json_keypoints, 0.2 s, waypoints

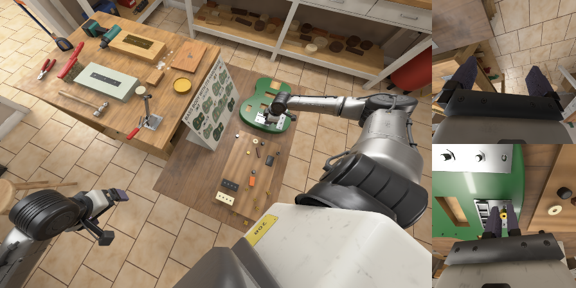R 312 -533 75, 0 0 -100, -61 80 0, 13. L 400 240 315, 0 0 -100, 0 100 0, 94. Base. Camera 201 -36 808, 26 -23 -94, -66 -75 0
{"right": {"points": [311.2, -532.9, 195.0, 321.6, -546.3, 75.1, 301.4, -519.8, 75.0]}, "left": {"points": [399.9, 239.6, 434.7, 399.9, 296.7, 314.7, 399.9, 182.7, 314.7]}, "base": [0.0, 0.0, 0.000]}

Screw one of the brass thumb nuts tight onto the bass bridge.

{"right": {"points": [311.2, -532.8, 191.0, 317.7, -541.1, 71.1, 305.4, -525.0, 71.0]}, "base": [0.1, 0.0, 0.000]}
